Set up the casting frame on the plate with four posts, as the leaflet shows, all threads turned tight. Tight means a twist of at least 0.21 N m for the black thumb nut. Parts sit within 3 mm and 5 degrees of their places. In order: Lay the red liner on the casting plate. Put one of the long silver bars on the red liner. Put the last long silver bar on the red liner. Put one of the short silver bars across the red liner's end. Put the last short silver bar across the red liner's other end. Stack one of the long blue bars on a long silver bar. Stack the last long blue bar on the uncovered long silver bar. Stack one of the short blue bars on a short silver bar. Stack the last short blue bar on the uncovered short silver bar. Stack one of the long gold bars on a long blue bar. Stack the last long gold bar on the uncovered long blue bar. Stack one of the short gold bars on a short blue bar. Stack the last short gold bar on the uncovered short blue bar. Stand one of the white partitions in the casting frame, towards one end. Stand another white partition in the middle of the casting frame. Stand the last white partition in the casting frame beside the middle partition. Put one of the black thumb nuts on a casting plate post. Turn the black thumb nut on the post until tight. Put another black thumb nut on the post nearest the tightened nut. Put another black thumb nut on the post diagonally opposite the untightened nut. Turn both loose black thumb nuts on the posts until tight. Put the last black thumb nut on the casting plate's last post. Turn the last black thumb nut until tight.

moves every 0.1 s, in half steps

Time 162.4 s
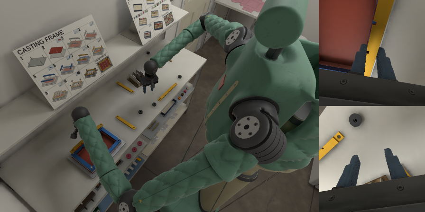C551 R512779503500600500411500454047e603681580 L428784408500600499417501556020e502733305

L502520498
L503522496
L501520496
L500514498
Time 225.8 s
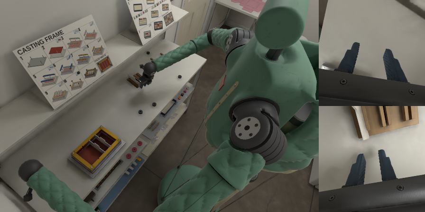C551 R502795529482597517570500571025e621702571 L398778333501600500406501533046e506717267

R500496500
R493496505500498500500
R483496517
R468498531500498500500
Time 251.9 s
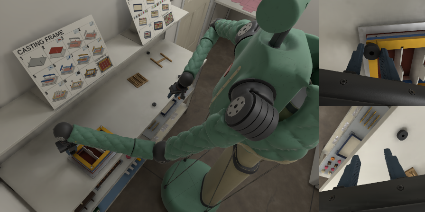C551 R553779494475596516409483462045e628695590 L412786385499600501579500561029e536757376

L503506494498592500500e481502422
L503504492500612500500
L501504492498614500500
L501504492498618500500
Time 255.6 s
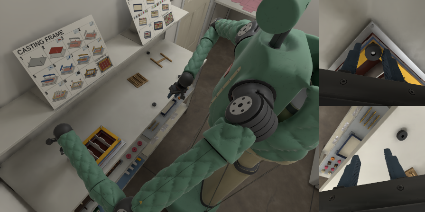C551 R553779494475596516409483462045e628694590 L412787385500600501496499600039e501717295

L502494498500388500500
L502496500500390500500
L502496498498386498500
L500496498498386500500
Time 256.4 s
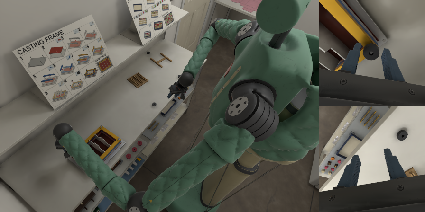C551 R553779494475596516409483462045e628694590 L412786385500600501400500495039e512734305

L502498500498386500500
L500498498500388500500
L500498498500390500500
L502498498498388500500
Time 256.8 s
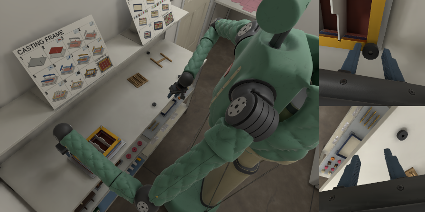C551 R553779494475596516409483462045e628694590 L412786385500600501446501416039e518743316

L502498498498388500500
L502500498500388500500
L500498500500388500500
L502498500498388500500
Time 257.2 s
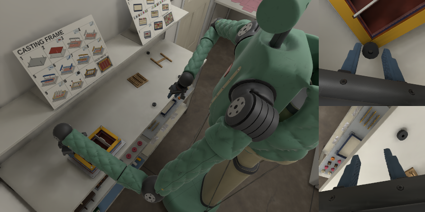C551 R553779494475596516409483462045e628694590 L412787385501600501528501404039e525751330

L500496498498388500500
L500496498498390502500
L500498500498388502500
L502498500500388500500
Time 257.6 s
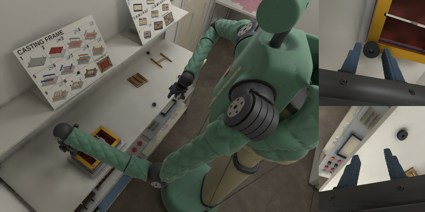C551 R553779494475596516409483462045e628695590 L412787385500600501590500457039e531757349

L500498498500388500500
L500496498498386500500
L500496500498396500496e503494586
L500496500498436502500
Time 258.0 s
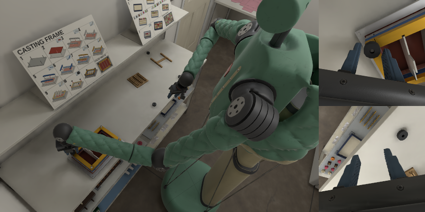C551 R553779494475596516409483462045e628695590 L413787385501600501596499530039e535758369

L500496498498478502496
R501496496
L500496498500502500496
hold
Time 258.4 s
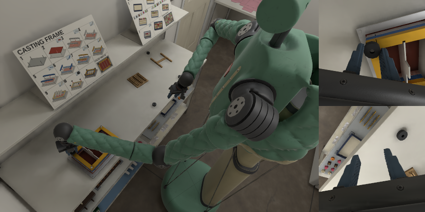C551 R553779494475596516409483462045e627695590 L413787385500600500588499547030e536758371

L500496498500508500496
L498496498500546500500
L498496498500590500500
L500496498502610502500e475494410
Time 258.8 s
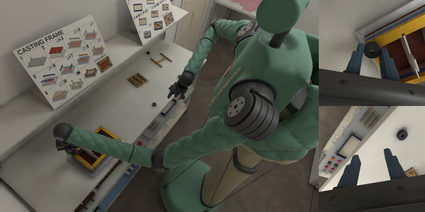C551 R553779494475596516409483462045e627695590 L412787385501600500599499515029e534758363

L500496498502614502500
L501498496500614500500
L503498496500612500500
L503498496500612502500
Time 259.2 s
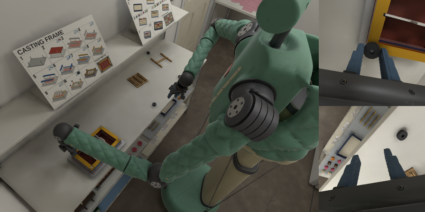C551 R553779494475596516409483462045e628695590 L412787385500600501577500436029e530756344

L503498496500616502500e462470414
L503498496500614500500
L501498494500614500500
L501498494500612500506
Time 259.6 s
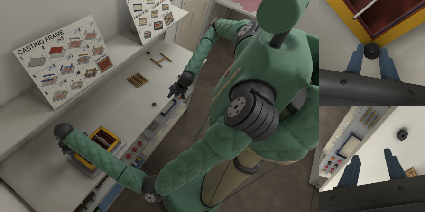C551 R553779494475596516409483462045e628695590 L412787385500600501513501401029e523749326

L501498496498614500500
L503498494498612500506
L503498494500612500500
L501498494498614500500
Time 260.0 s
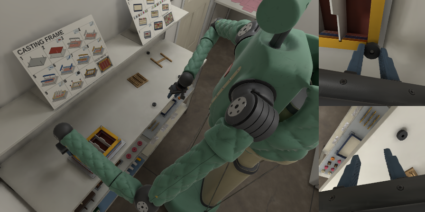C551 R553779494475596516409483462045e628694590 L412787386500600501427501431027e516741313

L501498494498614500500
L501498494500614502500
L501498494500612502500
L501498494500616502500
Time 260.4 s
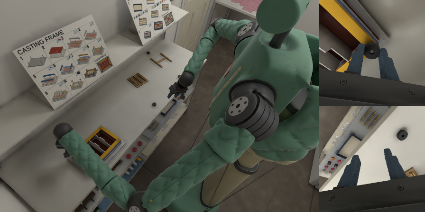C551 R553779494475596516409483462045e628694590 L412787386500600501400500498027e509731303

L501498494498614502500
L501498494498614502500
L501498494500612502500
L501498494500614502500
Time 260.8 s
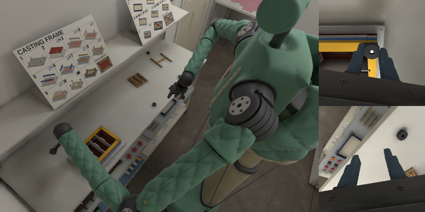C551 R553779494475596516409483462045e628694590 L412787386500600501441500581027e504722297

L501498494500614502500
L501498494500614502500
L501498494500608502500
L501498494500570500500
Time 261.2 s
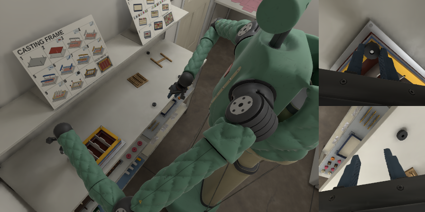C551 R553779494475596516409483462045e628694590 L413787386500600501519499598027e499714294

hold
hold
hold
L501498494500500500512
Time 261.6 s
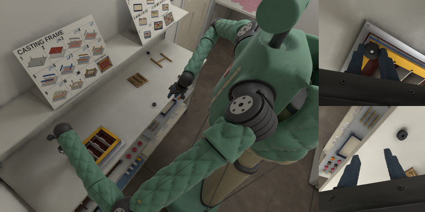C551 R553779494475596516409483462045e628694590 L413787385500600501529499596027e498713293

hold
hold
hold
L502496500500476500500
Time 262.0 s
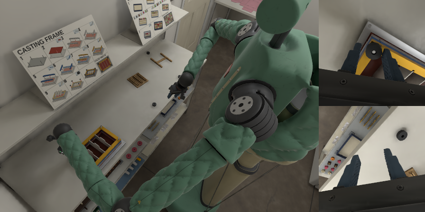C551 R553779494475596516409483462045e628694590 L412787385500600501528499596039e498713293

L502496500500430500500e510530522
L502498500500398500500
L502500498498388500500
L500496498498390500500
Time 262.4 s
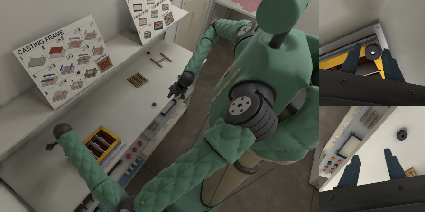C551 R553779494475596516409483462045e628695590 L412787385501600500455500589039e502719296

L502498498500386500500
L502498498500388500500
L502498500498388500500
L502498498498390500500
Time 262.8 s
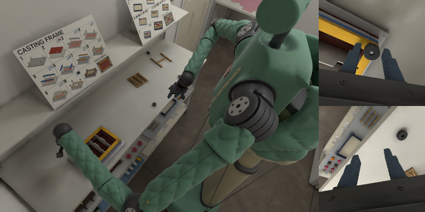C551 R553779494475596516409483462045e628695590 L412787385501600500403500526039e507728301

L502498498500390500500e525544545
L502498498500386500500
L502500500498388500500
L502498498498390500500
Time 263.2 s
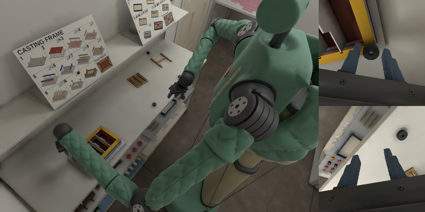C551 R553779494475596516409483462045e628694590 L412787385501600501411501454039e514737309

L502498498500386500500
L500498498500388500500
L500498500498390500500
L502498498498390500500
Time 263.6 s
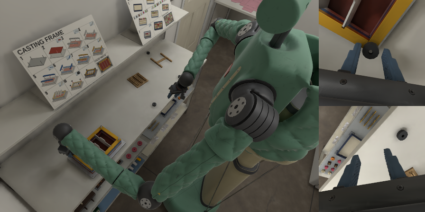C551 R553779494475596516409483462045e628694590 L412787385501600501486501401039e520746320

L502498498498386500500
L500498498498388500500
L500498500500390502500
L502498500500390502500
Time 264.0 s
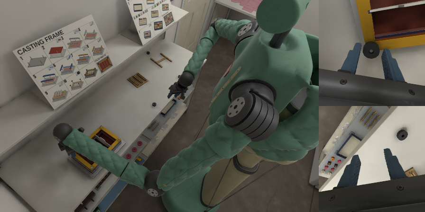C551 R553779494475596516409483462045e628694590 L412787385500600501565501424039e527753335

L502498498498386500500
L500496498498388500500
L500496500498388500500
L500498500500390500500
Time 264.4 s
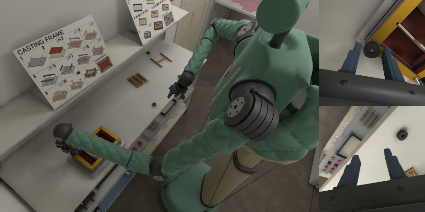C551 R553779494475596516409483462045e628695590 L412787385501600501600499498039e533757355

L500498500500386502500
L500496498498412502496e504494572
L500496498498458500500
hold
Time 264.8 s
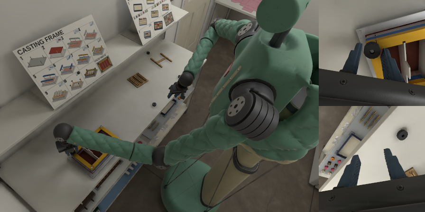C551 R553779494475596516409483462045e628695590 L413787385501600501588499547035e535757370

L500496498500500502496
L500496498
L500496498500502500496
hold
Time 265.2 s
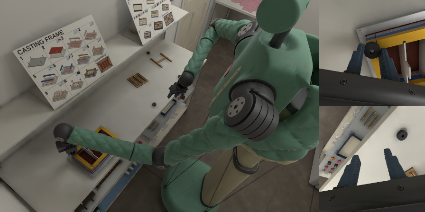C551 R553779494475596516409483462045e628695590 L413787385500600501588499547028e536758370

L500496498500500500496
hold
L500498498500500500496
L500496498500526500500
L500496498500570502500
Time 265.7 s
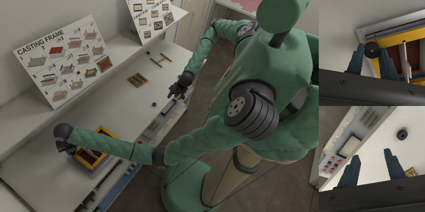C551 R553779494475596516409483462045e627695590 L413787385500600501589499545027e535758368

L500496498500600502500
L500498498500610500500e471490408
L500498498500614500500
L502498498500614502500
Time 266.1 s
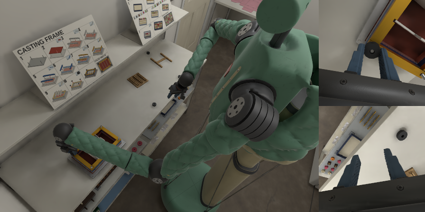C551 R553779494475596516409483462045e628695590 L412787385501600501593500463027e531757350

L502498498500614502500
L502498498500614500500
L503498496500616500500
L505498497500616500500
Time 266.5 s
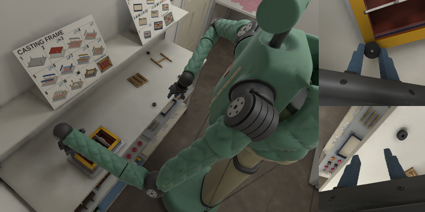C551 R553779494475596516409483462045e628694590 L412787385500600501535501406027e525752332

L505498497500616500500
L505498497500612500500
L505498495500612500500
L505498495500614500500
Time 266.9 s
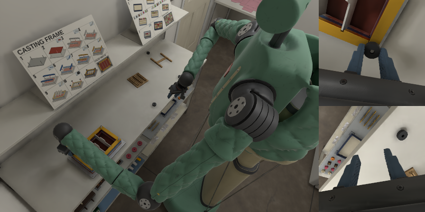C551 R553779494475596516409483462045e628694590 L412787386500600501453501412027e519744317

L503498492500616500500
L503498492498614502500
L503498492498614502500
L503498492498616502500
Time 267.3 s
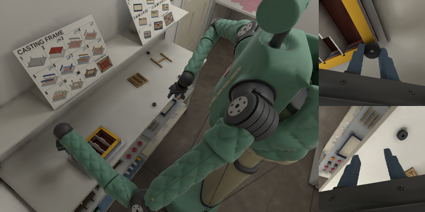C551 R553779494475596516409483462045e628694590 L412787386500600501402500479027e512735306

L501498492498612500500
L501498492498612500500
L501498492500612502500
L499498492500610502500
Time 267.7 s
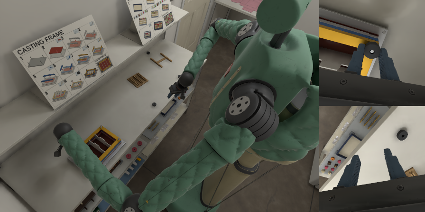C551 R553779494475596516409483462045e628694590 L413787386501600501413500550027e506725299

L499498492498612502500
L499498492500614502500
L499498492500614502500
L499498492500616502500
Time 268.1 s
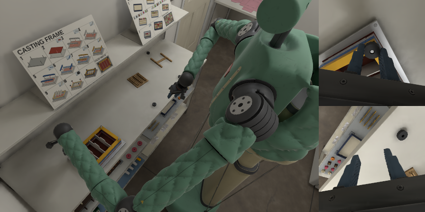C551 R553779494475596516409483462045e628694590 L413787386501600501489499599027e500717295

L499498494500588502500
L499498494500544502500
hold
hold
